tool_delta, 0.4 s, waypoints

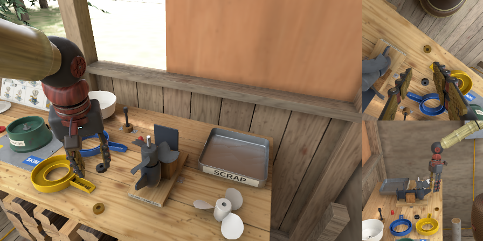R -208 400 404, -3 99 17, -95 2 -32, 47. Camera 579, 1 55 83, 100 -3 0

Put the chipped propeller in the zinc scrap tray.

R475435408502485509510
